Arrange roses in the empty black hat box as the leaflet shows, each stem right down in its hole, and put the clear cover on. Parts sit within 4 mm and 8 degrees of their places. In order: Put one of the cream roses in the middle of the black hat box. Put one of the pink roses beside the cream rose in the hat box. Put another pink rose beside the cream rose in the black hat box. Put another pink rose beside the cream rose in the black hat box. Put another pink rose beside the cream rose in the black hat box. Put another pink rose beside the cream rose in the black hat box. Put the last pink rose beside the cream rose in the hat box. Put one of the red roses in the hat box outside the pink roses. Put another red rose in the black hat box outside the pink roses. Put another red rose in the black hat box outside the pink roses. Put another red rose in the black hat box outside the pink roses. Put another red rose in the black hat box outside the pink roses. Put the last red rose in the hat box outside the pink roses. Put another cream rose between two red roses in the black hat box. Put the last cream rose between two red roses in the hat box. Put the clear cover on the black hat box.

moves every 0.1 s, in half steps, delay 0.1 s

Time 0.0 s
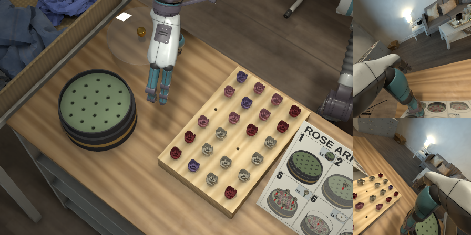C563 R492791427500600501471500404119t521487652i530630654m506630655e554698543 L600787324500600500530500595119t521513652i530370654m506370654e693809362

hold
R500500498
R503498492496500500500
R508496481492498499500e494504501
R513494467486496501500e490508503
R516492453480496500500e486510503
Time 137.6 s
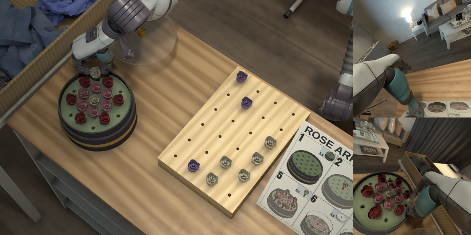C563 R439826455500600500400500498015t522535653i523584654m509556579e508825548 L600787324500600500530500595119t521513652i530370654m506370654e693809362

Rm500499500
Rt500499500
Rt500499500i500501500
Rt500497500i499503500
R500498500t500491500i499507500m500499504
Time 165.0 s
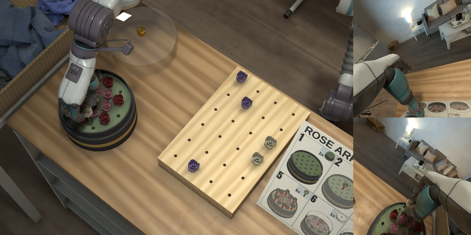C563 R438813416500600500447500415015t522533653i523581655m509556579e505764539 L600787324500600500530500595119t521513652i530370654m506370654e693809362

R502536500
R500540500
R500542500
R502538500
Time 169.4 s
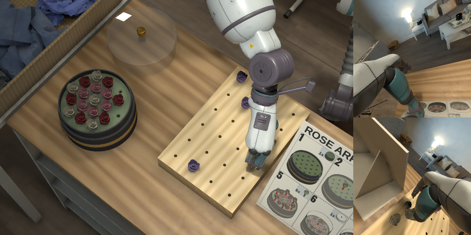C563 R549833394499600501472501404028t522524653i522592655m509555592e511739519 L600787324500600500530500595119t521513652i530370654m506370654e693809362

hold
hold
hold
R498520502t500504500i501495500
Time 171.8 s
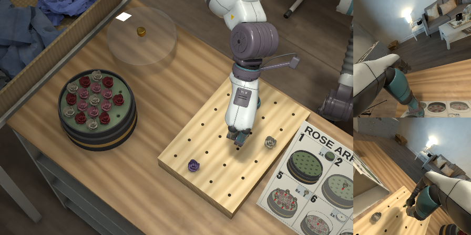C563 R530811400500600500466500406015t521532653i524580655m509555579e512743538 L600787324500600500530500595119t521513652i530370654m506370654e693809362

R386496537502512500500
R386502537502512502500
R386502538502510502500e507518539
R386502538502510502500
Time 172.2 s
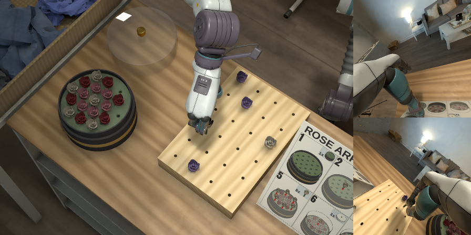C563 R508811408501600500459500409015t521532653i524580655m509555579e511752547 L600787324500600500530500595119t521513652i530370654m506370654e693809362

R384500538502512502500
R384502538500512502500
R384502538500510502500
R386502538502510502500
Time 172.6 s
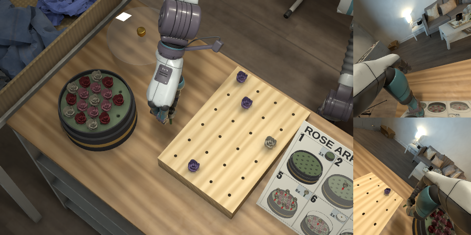C563 R485810415501600500453500412015t521532653i524580655m509555579e513754553 L600787324500600500530500595119t521513652i530370654m506370654e693809362

R386500537502512502500
R388502537502512502500
R397502535500510502500
R411502531500508502500
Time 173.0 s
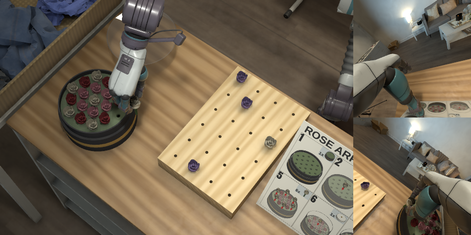C563 R463811422501600500447501416015t521532653i524580655m509555579e512756553 L600787324500600500530500595119t521513652i530370654m506370654e693809362

R438504521500506502500
R471510510
R494514501
hold
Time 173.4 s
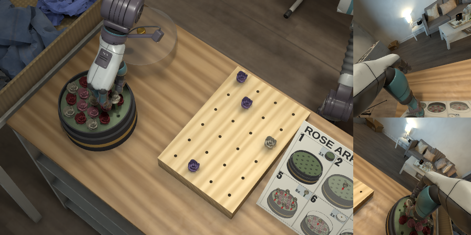C563 R455812425500600500444500417015t521532653i524580655m509555579e511758553 L600787324500600500530500595119t521513652i530370654m506370654e693809362

hold
hold
hold
R499514506
R499526510t502511498i501490497m500500499
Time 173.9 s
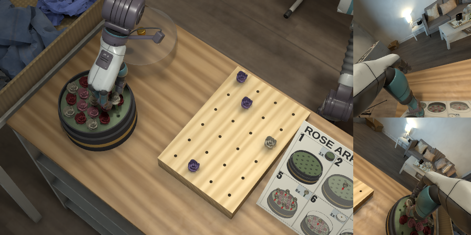C563 R455813425500600500444500417015t521532653i524580655m509555579e512758554 L600787324500600500530500595119t521513652i530370654m506370654e693809362

R499538508
R500538504
R500542500
R500540500
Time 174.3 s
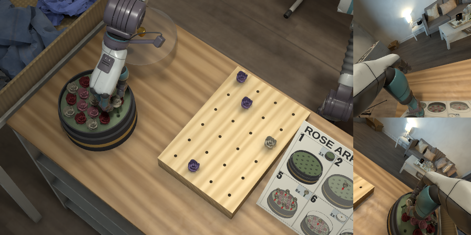C563 R455821427500600500444500417015t522532653i523580655m509555578e512758554 L600787324500600500530500595119t521513652i530370654m506370654e693809362

R500536498
R500528500
R500518500
hold
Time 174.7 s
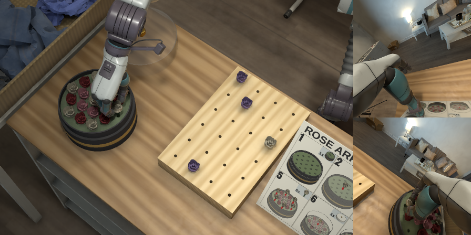C563 R455827426500600500444500417015t522533653i523580655m509555578e511759554 L600787324500600500530500595119t521513652i530370654m506370654e693809362

hold
hold
Rt501505499i501495499
R500498500t500501500i500499500
Rt500499500i500501500
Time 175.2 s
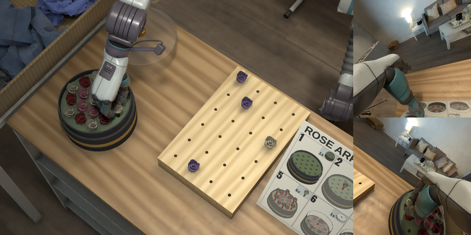C563 R455827426500600500444500417016t522532653i523581655m509555578e511759554 L600787324500600500530500595119t521513652i530370654m506370654e693809362

hold
Rt500499500i500501500
Rt500499500
Rt500495500i499505500m500500501
R502496500t500492500i499509500m500499507
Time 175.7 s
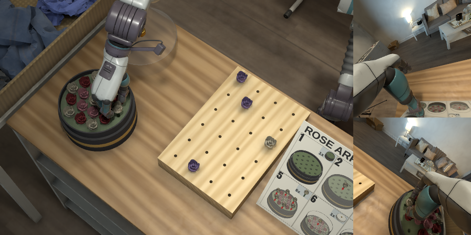C563 R455827426500600500444500417018t522530653i523583655m509555578e511759554 L600787324500600500530500595119t521513652i530370654m506370654e693809362

R512480499t500494500m500498509
R527466494t499498500m500499509
R559468487500496500500m499500507
R590484482500492500500m499501505
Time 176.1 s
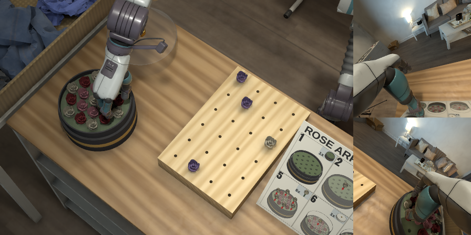C563 R458822426500600500444500417028t522524653i522591655m509554589e512757555 L600787324500600500530500595119t521513652i530370654m506370654e693809362

R610498479500488500500
R614504478500488500500e512476505
R614508478500486498500m500500501e508480501
R614510476500486498500e502490496
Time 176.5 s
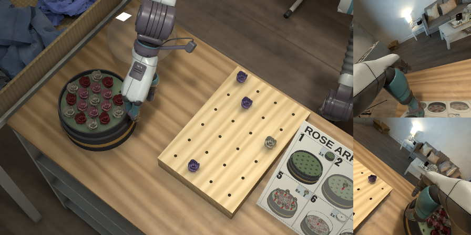C563 R479822422499600500451500413028t521524653i522592655m508554592e515752556 L600787324500600500530500595119t521513652i530370654m506370654e693809362

R614512476500486498500
R614514476500486498500
R614514478500486498500
R612516477500486498500
